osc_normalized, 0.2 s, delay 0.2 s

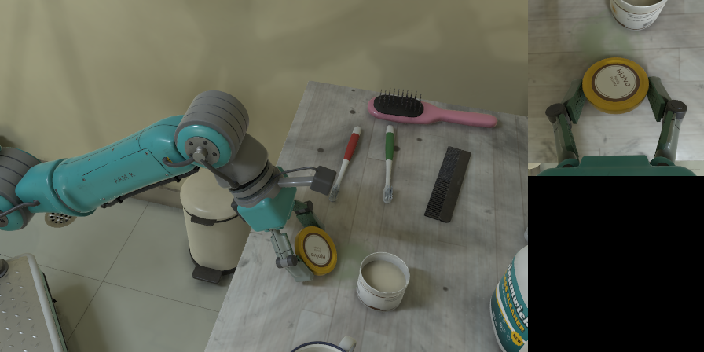R 828 -490 20, 40 -39 -83, -71 -71 0, 71. Camera 559 -840 619, 34 61 -72, 87 -49 0

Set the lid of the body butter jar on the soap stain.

[-0.010, 0.010, -0.015, 0.120, 0.119, 0.000, -0.42]
